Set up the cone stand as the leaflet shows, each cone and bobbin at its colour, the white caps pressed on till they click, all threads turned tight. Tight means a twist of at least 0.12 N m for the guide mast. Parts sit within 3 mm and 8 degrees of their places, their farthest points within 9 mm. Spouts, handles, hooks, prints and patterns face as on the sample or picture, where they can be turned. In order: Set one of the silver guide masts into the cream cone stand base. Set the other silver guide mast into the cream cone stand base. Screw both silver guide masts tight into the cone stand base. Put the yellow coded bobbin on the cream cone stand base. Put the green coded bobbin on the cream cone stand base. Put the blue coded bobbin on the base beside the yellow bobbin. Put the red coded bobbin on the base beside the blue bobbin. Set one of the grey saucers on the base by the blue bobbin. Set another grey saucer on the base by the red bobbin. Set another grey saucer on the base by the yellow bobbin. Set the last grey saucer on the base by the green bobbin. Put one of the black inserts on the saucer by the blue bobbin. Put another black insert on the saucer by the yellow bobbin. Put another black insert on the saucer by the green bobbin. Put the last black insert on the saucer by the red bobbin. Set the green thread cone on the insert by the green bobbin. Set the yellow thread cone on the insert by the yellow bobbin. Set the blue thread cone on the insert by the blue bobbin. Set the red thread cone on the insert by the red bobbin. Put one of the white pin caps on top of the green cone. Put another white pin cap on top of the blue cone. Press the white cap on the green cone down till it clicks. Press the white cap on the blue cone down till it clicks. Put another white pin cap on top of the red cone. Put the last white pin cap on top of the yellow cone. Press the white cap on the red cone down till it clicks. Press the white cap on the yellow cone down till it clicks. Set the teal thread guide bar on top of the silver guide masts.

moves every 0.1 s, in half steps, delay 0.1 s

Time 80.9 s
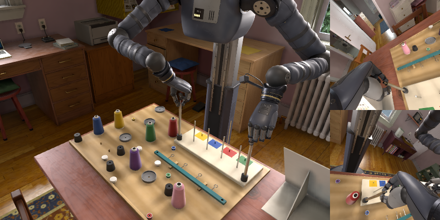C531 R516630480499600501600501507000t514537624i516558625m506544570r490540561l479539555e447579538 L574630418501600500564499577003t515468624i516444626m506457574r490459566l478461560e655584482

R500502500499596498500m500500497l500500498 L499502504502596501500m500500497r500500497l501500497e526378387
R501502502499592498500i501491497m500500497r500501498l500500498 L499502502502592501500i502512496m500500497r500500497
R502502501500592500500 L500500500501592502500m500500497l501500498e480442419
R504502501500592500500t504511496m500500497r499501498l500501499 L500500500501594502500m500500497r500500497l500500498
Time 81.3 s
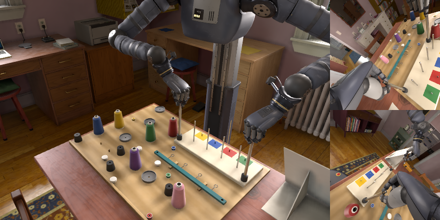C531 R516630480500600500580500439000t514537624i517557625m506544566r491540558l479540553e445585554 L573630418501600500599499515000t515465623i516444625m506457570r490459562l479461557e662559458

R504502501500592500500 L502500501501594502500m500500497l500500498e458512446
R504502499499592502500 L502502501502592501500m500500497r500499497l500500498e453540461
R504502499499594502500i501492497m500501499r500502499l500501499 L502502501500592500500
R504502499499600502500 L502502499500598500500m500500497r500499498l500499498
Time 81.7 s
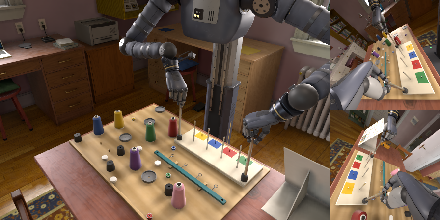C531 R516630480501600500524500403000t514536624i517557625m506544563r490541557l478541552e457597563 L573630418500600500586500449000t516465623i517444626m507457566r490459559l479461554e653561447

R504502499500606500500 L504502499500604500500
R505500497500592500500 L502500499501592498500
R505500497501568502500t504509497i500494498 L503500497501568498500t501494498i501509496m500499499r499499499l500499499
R505502497501540502500t502503499i500498499 L503500497500540500500t500498500i500504499m500499500r500499500l501500500
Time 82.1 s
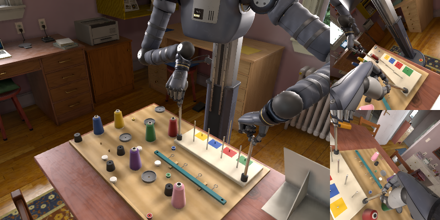C531 R516630480501600499455500411000t513536624i516557625m506545563r490543556l478541551e480609563 L573630418500600500532500405000t515465623i517444626m507457564r490459557l479460552e639571439

R505502497502518501500t501500500i500501500 L503502497498516499500t500501500i500499500m500500501r500500501l500500501
Rt501498500i500502500 Lt500502500i501499500r500501501l500501501
R503502497t501497500i500503500 L502502499t500504500i501498499
Lt500502500i500499499
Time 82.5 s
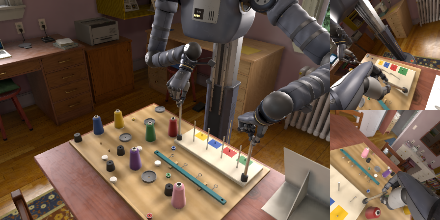C531 R516630480501600499438500421002t512534624i516558625m506545563r490543556l478541551e487611561 L573630418500600500514500401003t516466623i516441626m507456564r490458558l478460553e636572437

Ri500501500 L500502500500500500500t500499500
R500502500500498500500 L500502500500498500500
R499502502500482500500t501499500i500501500m500499503r500498502l500499501 L500502500500482500500t500499500i500501500
R499502502500460500500m500500504r500499504l500499503e448486507 L500502500500460500500
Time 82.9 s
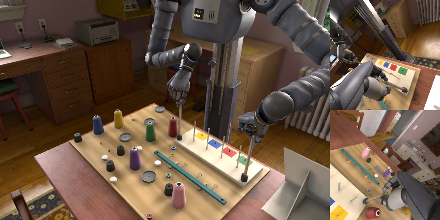C531 R517630480501600500439500421005t513532624i516560625m506545563r490543556l478541551e487611561 L574630418500600500515500401004t516467623i516439625m507456564r490459558l478460553e636572437

R499502502500432500500t501499500i499502500m500497505r500499504 L499502502500432500500i500502500
R500502500500412500500m500499506r500499507l501499505 L499502502500412500500
R500502500500404500500t501500500m500500504r500499505 L500500500500404500500i500501500
R499502502500402500500m500501504r500499505l500500503e393434495 L500500500499404502500
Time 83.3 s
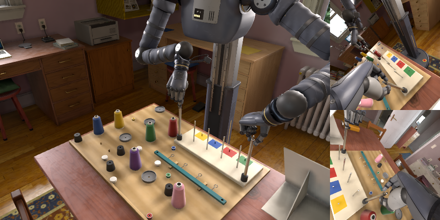C531 R517630480500600500480500402006t514531624i515562625m506542568r490541561l478540555e472606563 L574630418501600500557499418004t516467623i516440626m507456564r490459558l478460553e645568441

R499502502501404498500m500501504r500500502l500500502 L498502499499406502500e560450543
R498502499501406498500m500500502l500500502 L498504499500408500500e549488559
R498502499501408498500m500500502r500500501 L500504500500406500500i500498500m500500501
R500502500501406498500 L500502500499406502500t500501500i500497500m500501503r500500502l500500502e534534583
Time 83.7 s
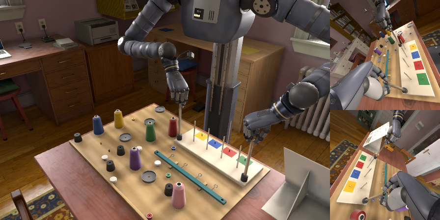C531 R517630480499600500549501413007t515531624i515563625m507543573r490540566l478540558e452592560 L573630418501600500596499474004t516467623i516440626m507456564r490459558l478460553e657560451

R500500500501404498500e465442437 L500502500499406502500e519566597
R500500500501404498500 L500502500500404500500i499499500m500500502e498588604
R501502498501402498500 L500502500501402498500m500500502r500500502l501500501
R501502498501400498500 L498502499499400498500m500500502l501500502
